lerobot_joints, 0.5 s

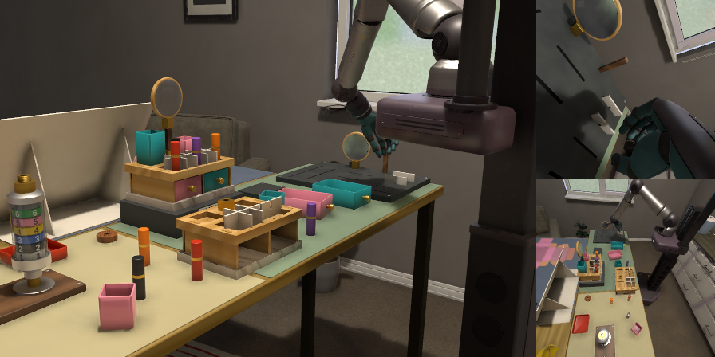R joints 20 64 -2 82 120 -50 -86, 489 -312 107, -43 -9 -90, 22 -97 0, 29, tips 15 25 124, 21 69 125, 4 69 126, -12 70 122, -28 71 110. Torso joints 841. Base. Camera -599 1088 452, 73 -64 -24, -65 -76 1
{"j1.pos": 19.7, "j2.pos": 63.9, "j3.pos": -2.3, "j4.pos": 82.0, "j5.pos": 119.9, "j6.pos": -50.0, "j7.pos": -85.6, "grip.pos": 30, "thumb_x.pos": 15.2, "thumb_y.pos": 25.1, "thumb_z.pos": 124.4, "index_x.pos": 21.2, "index_y.pos": 68.5, "index_z.pos": 125.2, "middle_x.pos": 3.9, "middle_y.pos": 69.1, "middle_z.pos": 125.6, "ring_x.pos": -12.2, "ring_y.pos": 69.7, "ring_z.pos": 121.9, "little_x.pos": -28.0, "little_y.pos": 71.0, "little_z.pos": 109.5, "t1.pos": 841.0, "forward.pos": 0.0, "left.pos": 0.0, "turn_left.pos": 0.0}

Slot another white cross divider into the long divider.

{"j1.pos": 25.1, "j2.pos": 74.4, "j3.pos": -2.4, "j4.pos": 69.3, "j5.pos": 118.3, "j6.pos": -47.9, "j7.pos": -89.0, "grip.pos": 30, "thumb_x.pos": 15.3, "thumb_y.pos": 25.0, "thumb_z.pos": 124.4, "index_x.pos": 21.2, "index_y.pos": 68.6, "index_z.pos": 125.1, "middle_x.pos": 3.9, "middle_y.pos": 69.4, "middle_z.pos": 125.5, "ring_x.pos": -12.2, "ring_y.pos": 69.8, "ring_z.pos": 121.8, "little_x.pos": -27.9, "little_y.pos": 71.2, "little_z.pos": 109.5, "t1.pos": 841.1, "forward.pos": 0.0, "left.pos": -0.1, "turn_left.pos": 0.0}
